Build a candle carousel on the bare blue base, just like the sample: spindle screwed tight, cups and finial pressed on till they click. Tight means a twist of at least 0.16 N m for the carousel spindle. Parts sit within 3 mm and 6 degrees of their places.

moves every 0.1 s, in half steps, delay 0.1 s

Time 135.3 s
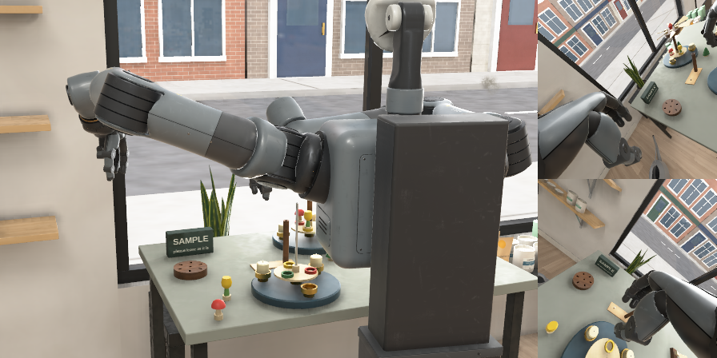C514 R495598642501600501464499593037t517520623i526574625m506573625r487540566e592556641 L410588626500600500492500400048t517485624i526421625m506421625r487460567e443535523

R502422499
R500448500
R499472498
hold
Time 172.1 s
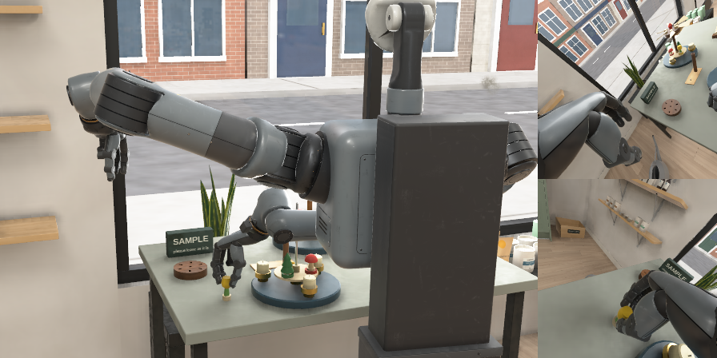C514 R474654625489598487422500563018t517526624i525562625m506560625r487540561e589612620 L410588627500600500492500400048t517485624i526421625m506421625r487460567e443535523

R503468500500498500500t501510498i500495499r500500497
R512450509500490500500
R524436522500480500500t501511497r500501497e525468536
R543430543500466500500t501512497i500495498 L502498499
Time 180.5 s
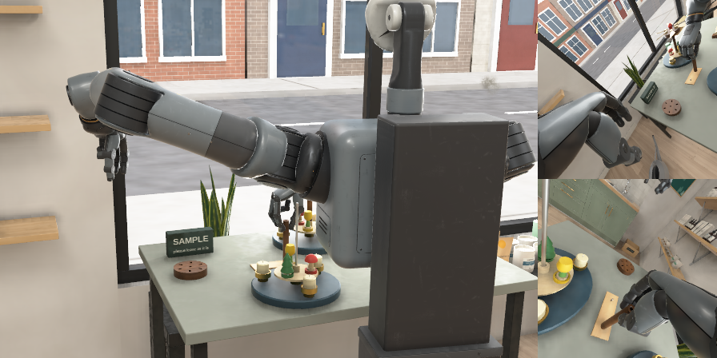C514 R510638683500600500401500484006t517535623i525558625m506557624r487540561e606589638 L410588626500600500492500400048t517485624i526421625m506421625r487460567e443535523

R500484500
R502464499r500501497
R501440494
R502418486
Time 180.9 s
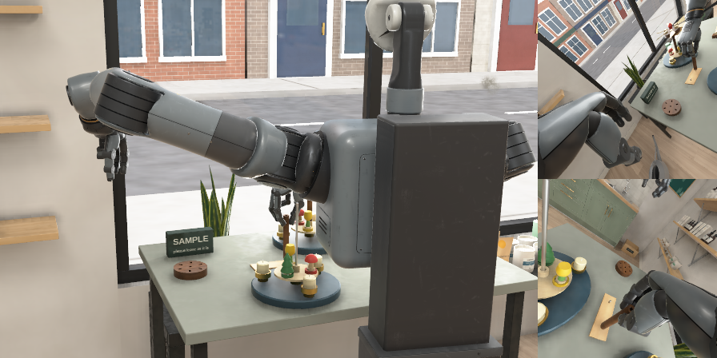C514 R510631683500600500401500485006t517535623i524558625m506557624r487541558e607587639 L410588627500600500492500400048t517485624i526421625m506421625r487460567e443535523

R504400469500498500500r500501499
R506394452
R508392441e530464510
R509396433499498498500r500501499e529462508
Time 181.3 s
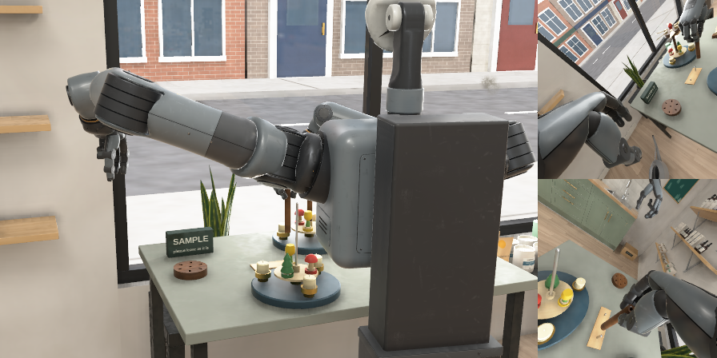C514 R511609674499600500401499484006t517535623i524558625m506557624r487542557e612580641 L410588627500600500492500400048t517485624i526421625m506421625r487460567e443535523

R510398427
R509402423499498498500
R507404421500496500500
R509408420
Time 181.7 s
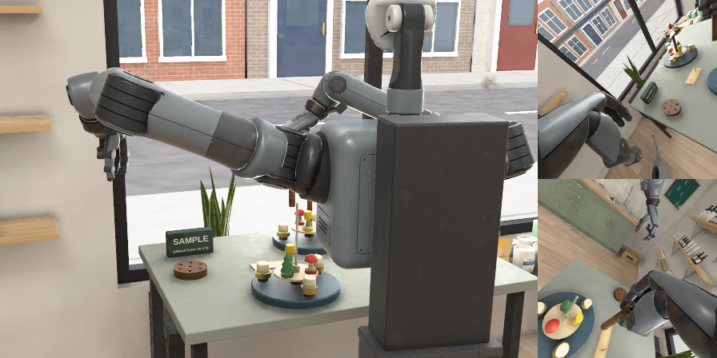C514 R513587658500600501402500482006t517535623i524558625m506557624r486543556e616573643 L410588627500600500492500400048t517485624i526421625m506421625r487460567e443535523

R510420421
R510436427
R507466440
R505494454
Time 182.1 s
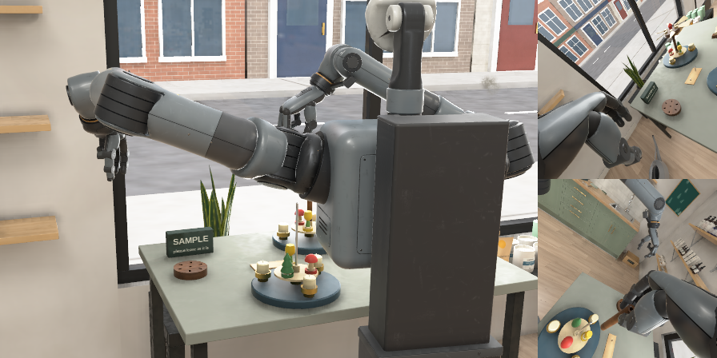C514 R515574642500600500402500482006t517535623i524558625m506557624r486543556e617567643 L410588626500600500492500400048t517485624i526421625m506421625r487460567e443535523

R502512473
R501516489
R502514499
R501508502500498500500
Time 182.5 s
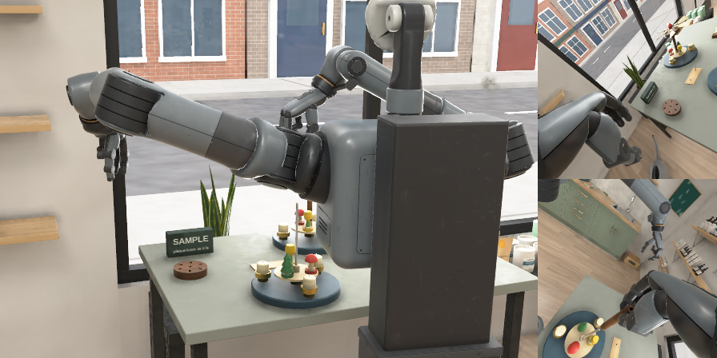C514 R515577638500600500402500482006t517535623i524558625m506557624r486543556e618569643 L410588627500600500492500400048t517485624i526421625m506421625r487460567e443535523

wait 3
R500500500
hold
hold
R502516503497500502500
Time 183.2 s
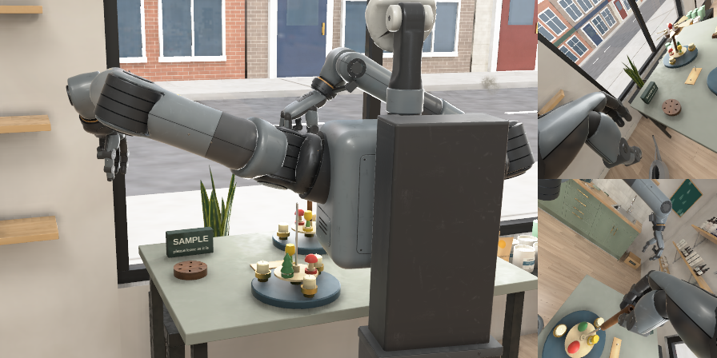C514 R515577639500600500402500481006t517535623i524558625m506557624r486543556e618569643 L410588627500600500492500400048t517485624i526421625m506421625r487460567e443535523

R504530505495498506500e519520495
R504528505e519518495
R504520502498500501500
R500514500
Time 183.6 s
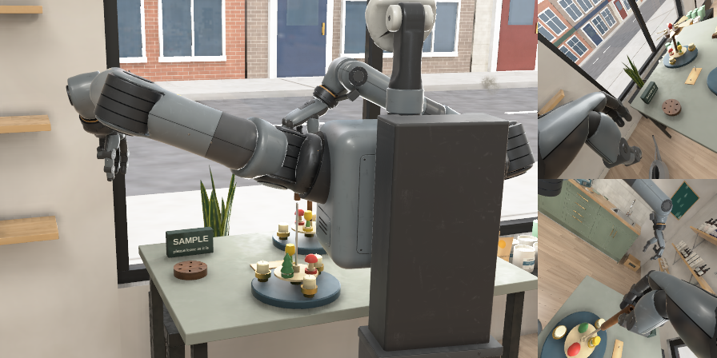C514 R516583639497600497402497480006t517535623i524558625m506557624r486543556e621573642 L410588627500600500492500400048t517485624i526421625m506421625r487460567e443535523

R499512498
R499510498
R500510500
hold
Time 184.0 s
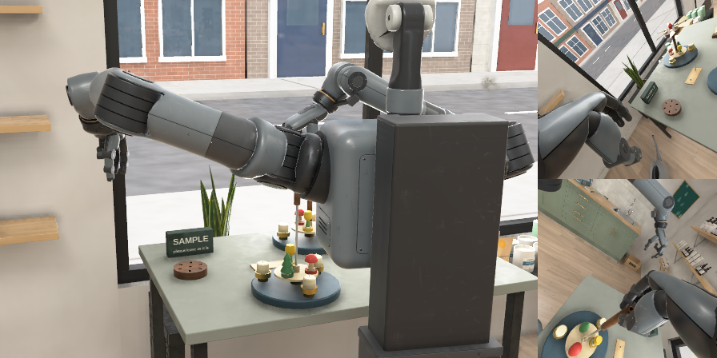C514 R515585639497600497402497480006t517535623i524558625m506557624r486543556e622574642 L410588626500600500492500400048t517485624i526421625m506421625r487460567e443535523

hold
R502500499t502511497m500495498
hold
hold
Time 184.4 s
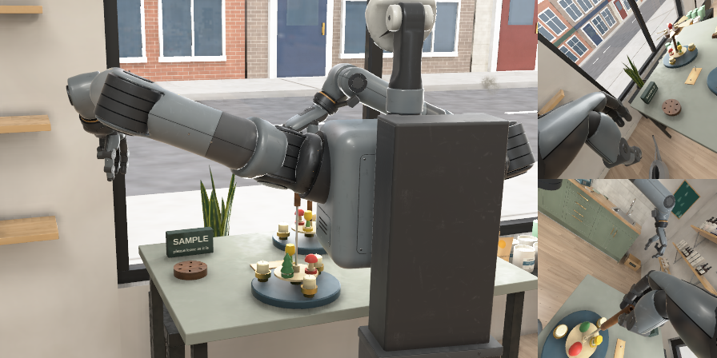C514 R516585639497600497402497480006t517535624i524558625m506557624r486543556e622574642 L410588626500600500492500400048t517485624i526421625m506421625r487460567e443535523

hold
R500514500
R500530500
R500548500
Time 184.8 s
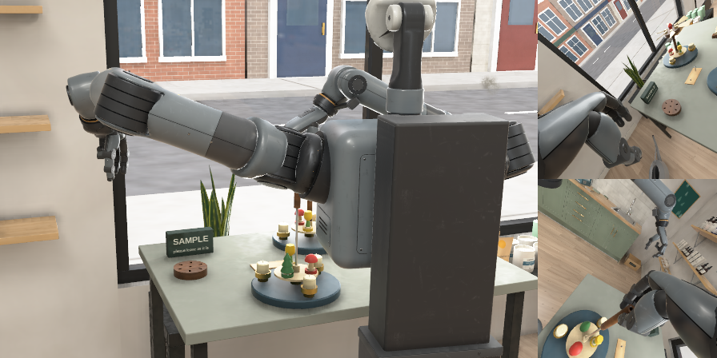C514 R516589639497600497402497480006t517535624i525558625m506557625r486543556e622576641 L410588626500600500492500400048t517485624i526421625m506421625r487460567e443535523

R500562503
R501570502
R500568500
R500568500
